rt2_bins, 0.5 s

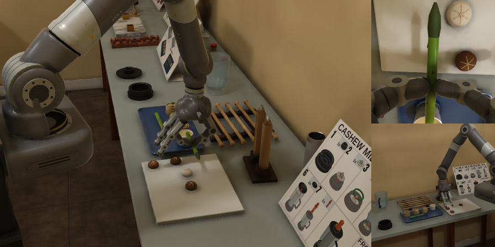R 536 120 871, -4 1 -100, -96 27 4, 5, tips 0 -17 158, 30 107 170, 0 12 160, -30 106 171. Base. Camera -104 -1016 1672, 42 77 -49, 88 -48 0

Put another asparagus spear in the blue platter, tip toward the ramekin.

0 108 218 128 128 125 128 255 128 128 128 128 128 128 128 128 128 128 128 128 128 128 128
